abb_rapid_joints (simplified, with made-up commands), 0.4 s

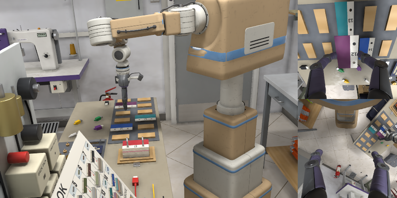R joints 150 -16 -129 51 62 106 -157, 283 30 528, 0 0 -100, 0 100 0, 126, tips 0 -74 146, 0 74 147. L joints 88 69 -105 123 -75 -11 107, 279 398 92, 1 0 -100, -82 58 -1, 50, tips 0 33 146, 0 -33 146. Torso joints 612. Base. Camera -804 1058 623, 75 -55 -38, -61 -79 -6
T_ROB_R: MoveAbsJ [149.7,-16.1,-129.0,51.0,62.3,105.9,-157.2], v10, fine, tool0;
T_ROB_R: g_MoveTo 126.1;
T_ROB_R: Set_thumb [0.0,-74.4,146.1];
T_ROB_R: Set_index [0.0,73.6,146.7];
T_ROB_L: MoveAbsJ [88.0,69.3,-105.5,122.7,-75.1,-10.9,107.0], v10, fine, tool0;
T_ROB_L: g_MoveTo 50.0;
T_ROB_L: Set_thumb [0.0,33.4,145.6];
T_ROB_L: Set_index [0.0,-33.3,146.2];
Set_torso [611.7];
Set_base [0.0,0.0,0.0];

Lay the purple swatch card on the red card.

T_ROB_R: MoveAbsJ [149.7,-16.1,-129.1,51.0,62.4,105.9,-157.2], v10, fine, tool0;
T_ROB_L: MoveAbsJ [87.6,95.9,-103.7,137.9,-78.5,-12.2,95.7], v300, fine, tool0;
T_ROB_L: g_MoveTo 35.5;
T_ROB_L: Set_thumb [0.0,16.1,141.6];
T_ROB_L: Set_index [0.0,-8.0,139.9];
